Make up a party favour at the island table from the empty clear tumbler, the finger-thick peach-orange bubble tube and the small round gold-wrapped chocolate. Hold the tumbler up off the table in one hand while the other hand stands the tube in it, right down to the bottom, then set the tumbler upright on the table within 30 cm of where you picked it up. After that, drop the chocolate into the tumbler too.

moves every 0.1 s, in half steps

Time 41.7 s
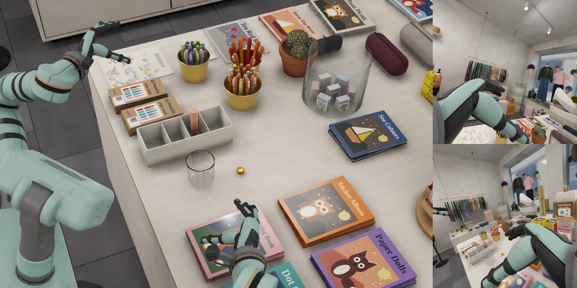C547 R499732415441550563566486574081t513490603i518589604m503590605e508755308 L441710526584534543530537412081t513510603i518411604m503411605e362749519

R499498497 L499496497
R501506498 L501504498e506506502
R502522501e508524503 L503522499e514528507
R504540501499500502500e512538502 L506540502499500502500e520548509
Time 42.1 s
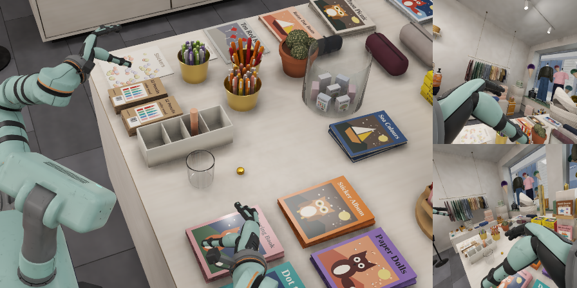C547 R499736415440550563566486574081t513490603i518589604m503590605e508758308 L442714526584534543530537412081t513510603i518411604m503411605e363751519

R504550499e515548499 L506548502e520558509
R503548499e517550500 L503546499e520560509
R497538497e518546504 L497538497e522556510
R493528495e518540504 L493530495e519548507
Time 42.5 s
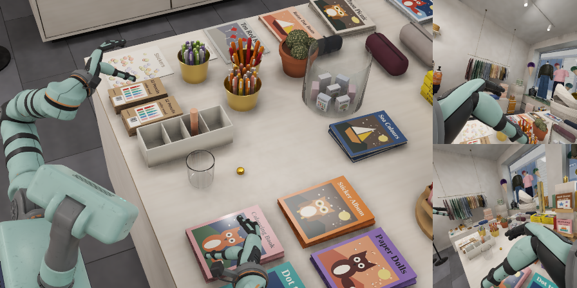C547 R500747416440550563566487574081t513490603i518589604m503590605e512768308 L443724526583535543530537412081t513510603i518411604m503411605e367765521

R491518497e521536507 L489518494501500498500e519540507
R491504497501500498500e516522508 L489504494e513522505
R493492495 L493494495501500498500
hold
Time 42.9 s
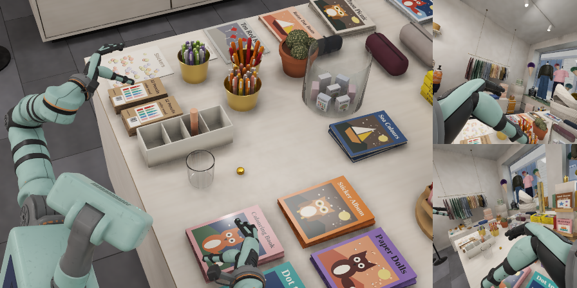C547 R499748415441550563566486573081t513490603i518589604m503590605e515772309 L442726526584534543530536412081t513510603i518411604m503411605e370770522

hold
hold
R501514522 L497516508497504503500t500499501i500501501m500502500
R498528546499502502500 L491532518492510506500t500493501i500507501m500507500
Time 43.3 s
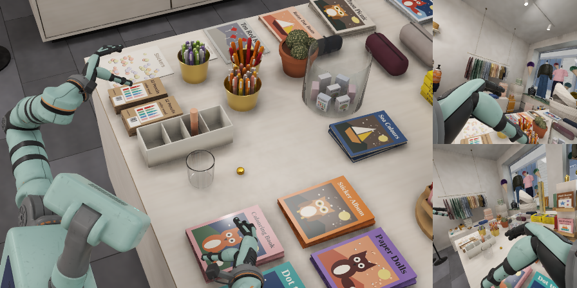C547 R499750418441550563566486573081t513490603i518589604m503590605e515773310 L441728527584536540528535411081t513509604i518412605m503411605e369772522

R496538566497506503500 L486546527487514506500t500489501i500512501m500512500
R495546579494506504500 L482556532487516508500t500492501i500510500m500512500
R495550585497506503500 L485564537486518510500t500494500i500506499m500505500
R496552588497508503500 L490570539485520512500t500495500i500500499m500504500
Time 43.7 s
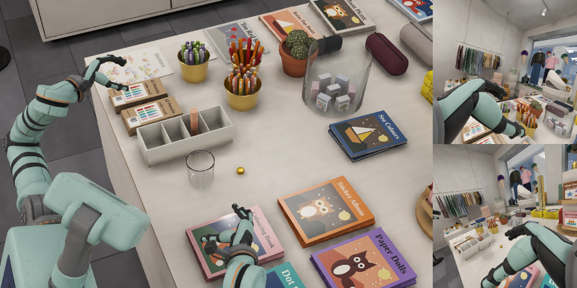C547 R498759434441550564569490572081t513490603i518589604m503590605e520774324 L438740533586543527516528405064t513500605i518424606m503423605e366788520

R498554590497508503500 L497574539488518511500t500497500i500500499e509586482
R496552590497506503500 L504572537490516509500t500488500i500507500m500506499e515584482
R496552590499506502500 L513572536493514508500t500497500i500502500m500501500e522578480
R496552590499506502500 L520570535494514504500t500501500i500499500e529574478
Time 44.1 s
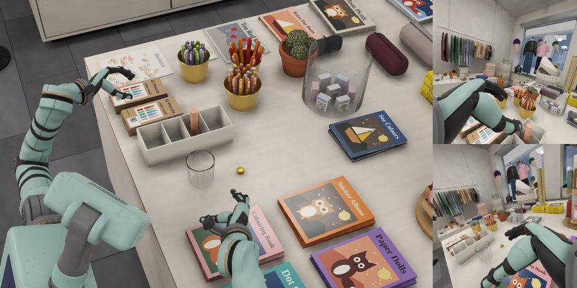C547 R497773457443550565572494569081t513490603i518589604m503590605e523779343 L440760543585552511500521402053t513492605i518428605m503427605e369807515

R498552589499506502500 L528568533497510501500i500497500e538574477
R498552589499506502500 L535566532498506499500e547570476
R498554590499506502500 L542564530496504499500
R498552590499506502500 L547560529494504498500
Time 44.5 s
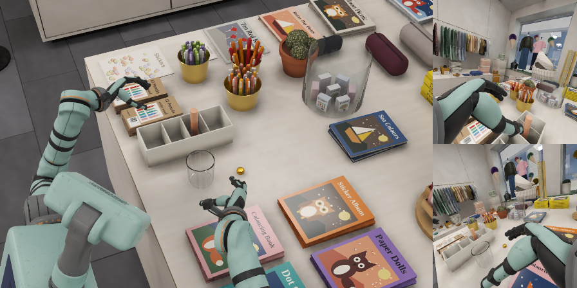C547 R497785477444550566574496567081t513490603i518589604m503590605e520785361 L449775551586551505495518402059t513496605i518425605m503425605e377821510

R498552590499506502500 L549558530492500499500
R498552589499508502500 L549556530487498500500
R498552584499508502500 L548552528485496501500e543520494
R497548580499506502500 L544546524484494503500e541514498
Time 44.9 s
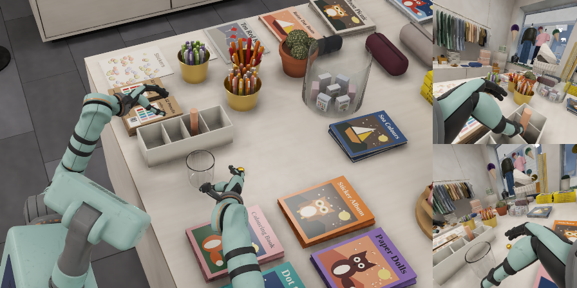C547 R497797497445550567577499564081t513490603i518589604m503590605e513790378 L460788557585552501496508400059t513496605i518425605m503425605e386828507

R499540568497506501500 L538534520486494504500
R499528551499506502500 L528524516489494502500
R498514525500504500500 L514510507494496500500
R500502506
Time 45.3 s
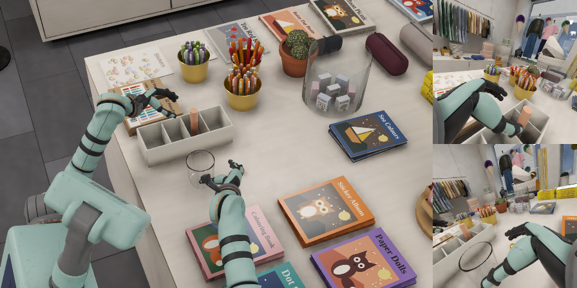C547 R497803506446551568578500562081t513490603i518589604m503590605e507792388 L465793561585553500499501400059t513496605i518425605m503425605e391828508

hold
hold
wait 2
R498496495
R498494495 L497492497
